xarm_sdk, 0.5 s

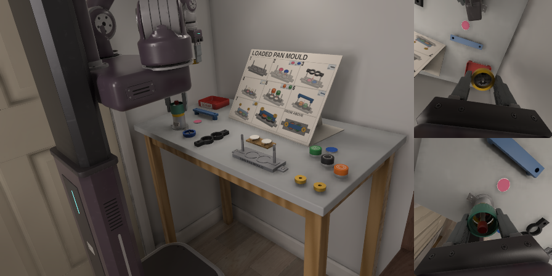R 297 134 85, -1 -1 -100, 66 -75 0, 57. L 489 227 240, 1 0 -100, -9 100 0, 49. Base. Camera -385 -835 449, 59 70 -40, 73 -68 -10
right.set_servo_cartesian([297.4, 134.1, 84.9, -179.9, 0.6, 41.1])
right.set_gripper_position(519)
left.set_servo_cartesian([488.7, 227.1, 239.7, -179.7, 0.4, -175.0])
left.set_gripper_position(448)
base.move(0.0, 0.0, 0.0)

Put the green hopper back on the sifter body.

right.set_servo_cartesian([297.6, 134.5, 68.2, -179.9, 0.4, 41.1])
right.set_gripper_position(423)
left.set_servo_cartesian([488.9, 227.0, 239.6, -179.8, 0.4, -175.0])
left.set_gripper_position(407)
